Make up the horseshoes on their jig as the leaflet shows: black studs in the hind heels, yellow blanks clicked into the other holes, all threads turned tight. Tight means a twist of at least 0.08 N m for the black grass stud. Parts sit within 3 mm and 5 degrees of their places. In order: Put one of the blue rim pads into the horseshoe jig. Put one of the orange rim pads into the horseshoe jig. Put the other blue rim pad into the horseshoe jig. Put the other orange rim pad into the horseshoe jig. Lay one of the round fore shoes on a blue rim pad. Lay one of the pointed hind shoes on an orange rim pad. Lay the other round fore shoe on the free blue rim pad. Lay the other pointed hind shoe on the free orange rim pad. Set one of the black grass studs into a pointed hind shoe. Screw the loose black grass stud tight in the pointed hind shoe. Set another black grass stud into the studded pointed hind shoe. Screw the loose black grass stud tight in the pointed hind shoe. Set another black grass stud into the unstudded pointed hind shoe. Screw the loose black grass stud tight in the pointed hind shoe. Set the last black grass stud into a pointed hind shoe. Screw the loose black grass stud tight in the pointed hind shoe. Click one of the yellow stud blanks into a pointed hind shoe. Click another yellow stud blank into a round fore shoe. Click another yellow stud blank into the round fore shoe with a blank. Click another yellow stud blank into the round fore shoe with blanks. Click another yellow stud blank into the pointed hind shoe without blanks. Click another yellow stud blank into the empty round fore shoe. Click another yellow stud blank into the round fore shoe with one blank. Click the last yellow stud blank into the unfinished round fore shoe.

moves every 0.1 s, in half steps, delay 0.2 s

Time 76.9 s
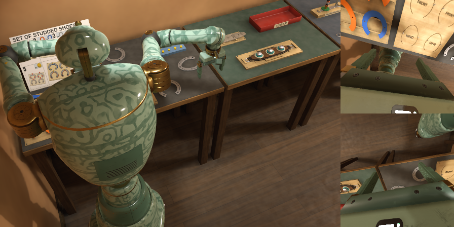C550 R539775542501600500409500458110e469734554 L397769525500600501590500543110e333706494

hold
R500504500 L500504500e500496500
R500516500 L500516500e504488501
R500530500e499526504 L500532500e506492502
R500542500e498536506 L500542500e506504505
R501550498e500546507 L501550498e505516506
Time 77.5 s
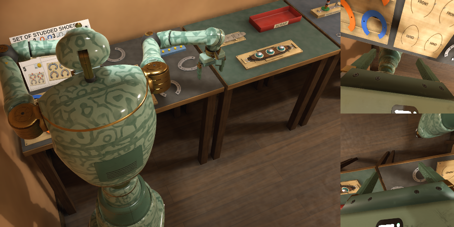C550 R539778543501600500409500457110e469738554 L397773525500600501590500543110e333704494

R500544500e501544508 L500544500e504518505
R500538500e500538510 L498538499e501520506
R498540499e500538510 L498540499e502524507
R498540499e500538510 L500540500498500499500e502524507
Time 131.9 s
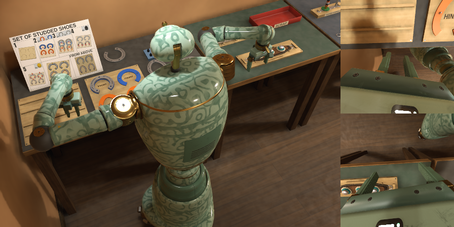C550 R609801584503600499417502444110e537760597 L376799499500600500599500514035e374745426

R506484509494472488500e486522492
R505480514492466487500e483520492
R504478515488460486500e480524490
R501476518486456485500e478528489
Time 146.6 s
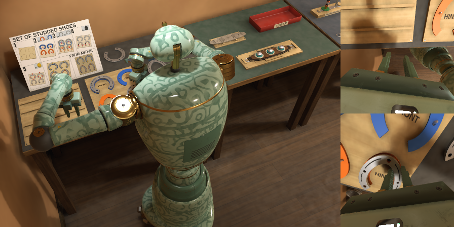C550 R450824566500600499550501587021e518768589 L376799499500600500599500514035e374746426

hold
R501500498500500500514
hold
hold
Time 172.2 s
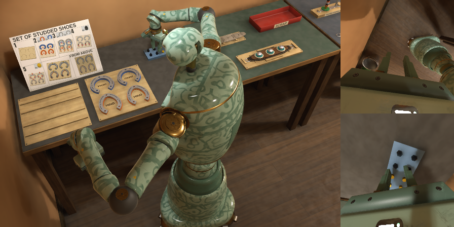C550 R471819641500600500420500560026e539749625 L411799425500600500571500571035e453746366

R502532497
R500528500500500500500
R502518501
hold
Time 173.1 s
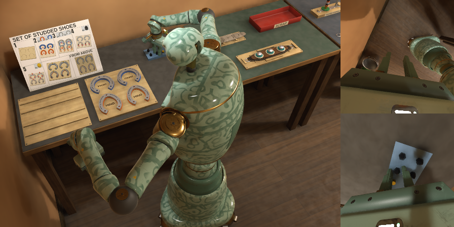C550 R471825640500600500420500560026e539751625 L411799425500600500571500571035e453746366

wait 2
R501498498500500500494
R501490498
R500478497500498500500
R498456483500486500500
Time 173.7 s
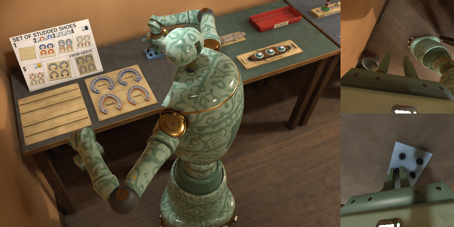C550 R471825640500600500420500560013e539751625 L411799425500600500571500571035e453746366

R496440462500472500500
R491450428500448500500
R487470400500428500500
R483488382498416499500
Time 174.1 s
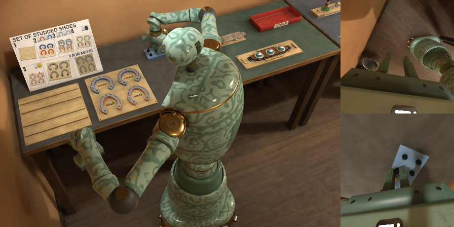C550 R470816634500600501412500547013e541748625 L411799425500600500571500571035e453746366

R481498376498410499500
R482500371498406499500
R483500372500406500500
R483500372500406500500
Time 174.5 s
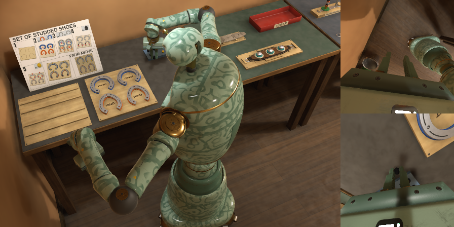C550 R467813606500600501403500477013e535748625 L411799425500600500571500571035e453746366

R482500371498406499500e416490492
R482500371498406499500e405488486
R482500371498406499500e397492477
R483500372498408499500e392498467
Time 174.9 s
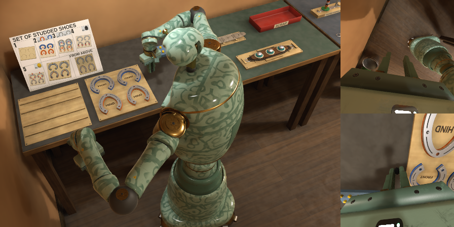C550 R463813578500600501441501419013e518747623 L411799425500600500571500571035e453746366

R486502379498412499500
R487508400498428499500
R491514426498446499500
R494518458499470502500
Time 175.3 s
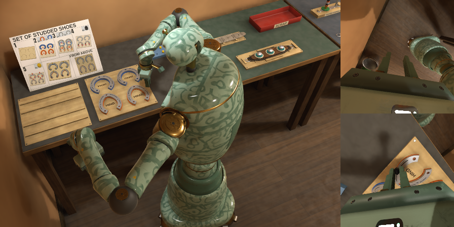C550 R461814554501600501499501400013e496746614 L411799424500600500571500571035e453746366

R499518484499488502500
R501514496
R501508498
R500504500
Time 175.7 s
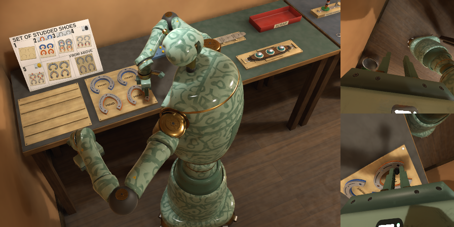C550 R460817548500600500514500401013e491748611 L411799425500600500571500571035e453746366

R500502500
R500502500
hold
hold
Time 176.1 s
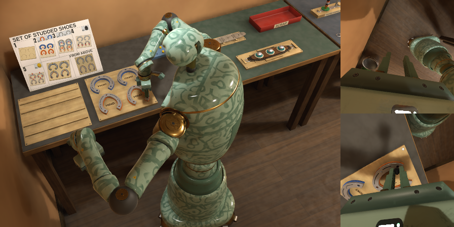C550 R460818548500600500514500401013e491748611 L411799425500600500571500571035e453746366

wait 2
R504502498
R504506498
R502506497
R502506497
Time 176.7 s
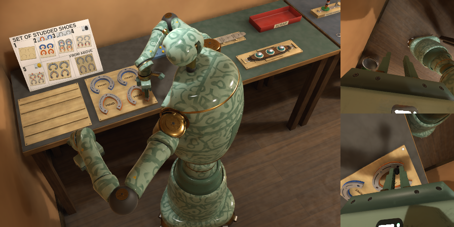C550 R460819548500600500514500401013e491749611 L411799425500600500571500571035e453746366

R501508498
R500508500
R500508500
R503508500500508500500
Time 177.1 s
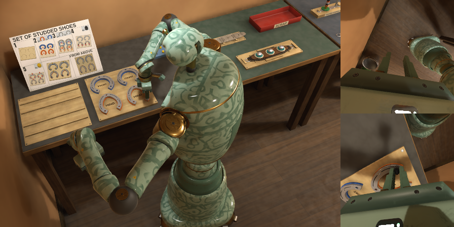C550 R460821547500600500514500401013e491750611 L411799425500600500571500571035e453746366

R503504500500548500500
R503506500500590500500
R503506500500612500500
R500504500500616500500
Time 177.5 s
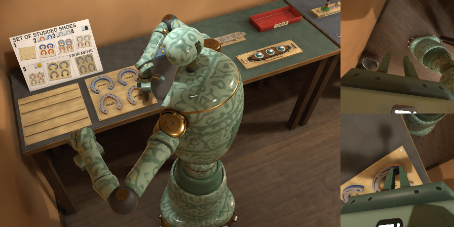C550 R460821547500600500480500402013e492753611 L411799425500600500571500571035e453746366

R500504500498616499500e512544501
R500504500497618500500
R502504501499618502500
R502504501500616500500
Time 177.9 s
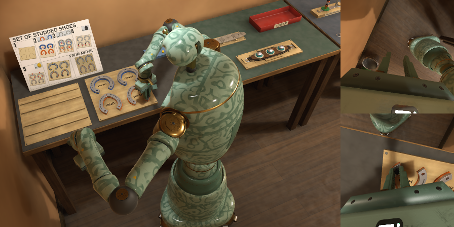C550 R460821547500600500418501442013e493761611 L411799424500600500571500571035e453746366

R502504501500616500500
R502504501499616502500e515546494
R502504501499618502500
R501504498500618500500e508528496
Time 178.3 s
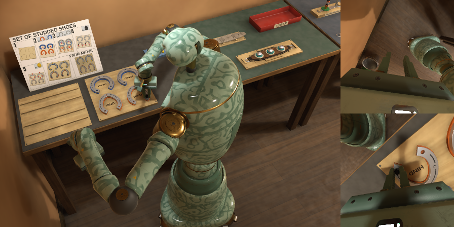C550 R460821548500600500403500525013e496768610 L411799424500600500571500571035e454746366

R501504498498616499500e504510498
R501504498499616502500e504504501
R502504501500616500500e504504501
R502504501498616499500e503504500
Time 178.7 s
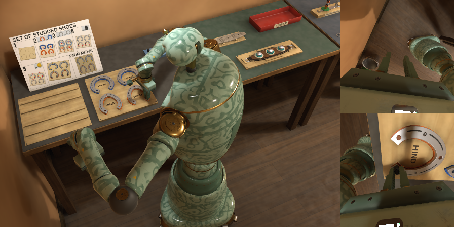C550 R460821548500600500456500590013e497771610 L411799425500600500571500571035e453746366

R502504501500618500500e502502501
R503504500500618500500e502502501
R503504500500616500500e502502501
R503504500500616500500e502504501
